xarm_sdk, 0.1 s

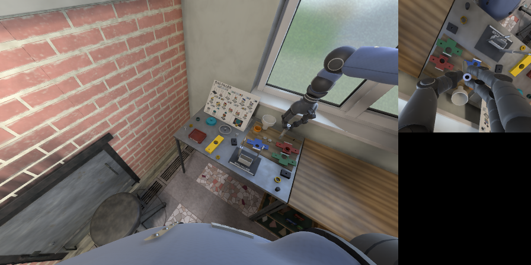R 676 -497 1097, 1 1 -100, 7 100 2, 3, tips 0 -13 176, 15 14 178, -15 11 177. Base. Head 2 50. Camera 133 -7 1670, 64 3 -77, 4 -100 -1
arm.set_servo_cartesian([676.5, -496.8, 1097.4, 179.1, 0.5, 175.9])
arm.set_gripper_position(16)
arm.move_thumb(0.0, -13.0, 175.8)
arm.move_index(15.2, 14.1, 177.6)
arm.move_middle(-15.2, 10.6, 177.2)
base.move(0.0, 0.0, 0.0)
head.move(2.0, 50.0)

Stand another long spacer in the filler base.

arm.set_servo_cartesian([650.0, -453.8, 1122.8, 178.1, -0.1, 180.4])
arm.set_gripper_position(0)
arm.move_thumb(0.0, -4.3, 172.4)
arm.move_index(15.2, 6.2, 174.7)
arm.move_middle(-15.2, 4.4, 174.7)
